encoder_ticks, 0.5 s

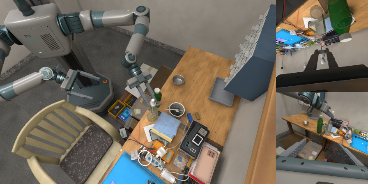R joints 82 7 -92 116 -151 46 -118, 499 290 203, 31 85 -42, 94 -34 0, 128. L joints 106 82 -111 112 -147 52 -107, 679 600 215, 82 29 -50, -34 94 0, 31. Torso joints 616. Camera 998 509 884, -51 4 -86, 20 98 -7
2986,2131,1004,3372,328,2570,703,128,3251,2985,780,3328,371,2640,834,31,616

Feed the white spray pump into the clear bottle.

2988,2131,1006,3373,331,2571,701,128,3280,2977,702,3324,327,2616,886,28,614
